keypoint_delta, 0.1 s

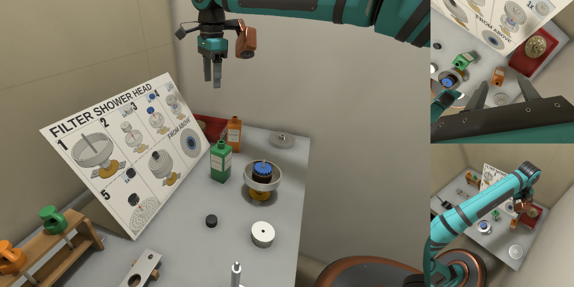R -12 200 650, 0 100 0, -40 0 92, 62. Camera 458, -1 56 83, 100 1 0

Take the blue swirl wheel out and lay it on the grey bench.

R531509447501499499501500499
